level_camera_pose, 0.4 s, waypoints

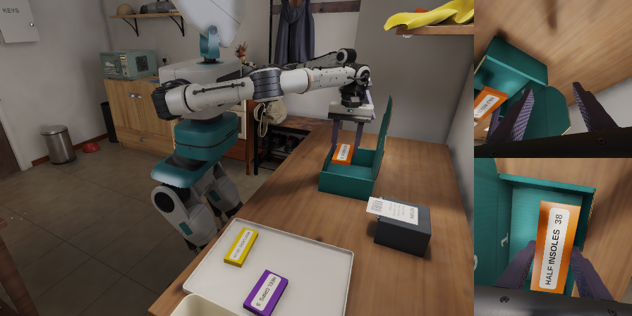R 357 409 866, 0 100 0, -90 0 43, 57. L 489 349 1043, 22 83 -52, 91 1 40, 66. Base. Camera 519, -1 44 90, 100 2 0
R589602466500600500410500543057 L622587511522583448591501540066 B500500500

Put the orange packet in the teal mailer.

R593619469500600500410500543055
